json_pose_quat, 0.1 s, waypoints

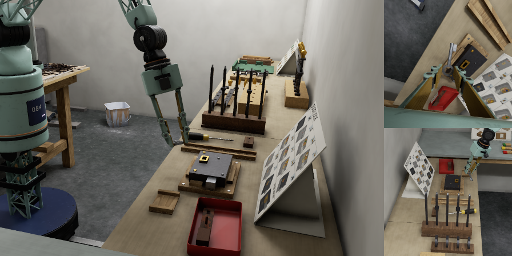R 876 -276 902, 33 -13 -94, 85 48 23, 37. Base. Camera 1167 -1349 1362, -20 91 -35, 97 23 4
{"arm": {"position": [0.876, -0.276, 0.902], "rotation": [0.177, 0.510, 0.841, 0.030], "gripper": 0.037}, "base": [0.000, 0.000, 0.000]}

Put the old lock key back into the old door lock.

{"arm": {"position": [0.896, -0.271, 0.912], "rotation": [0.302, 0.357, 0.883, 0.050], "gripper": 0.000}}
